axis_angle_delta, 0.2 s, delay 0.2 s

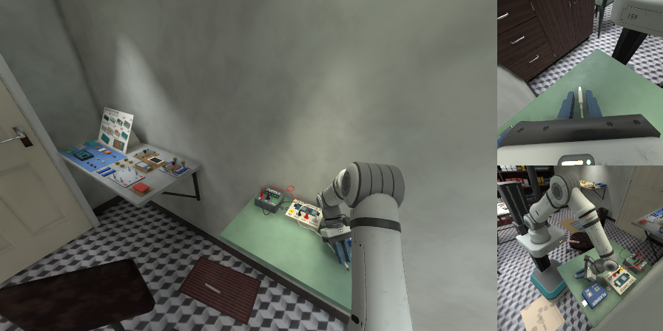R 510 -43 29, -59 -39 -70, -56 83 1, 22. Base. Camera 8 191 696, 82 23 -53, 28 -96 1

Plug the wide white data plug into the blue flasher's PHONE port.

position: 0.0 0.1 -1.6
base: 0.0 0.0 0.0
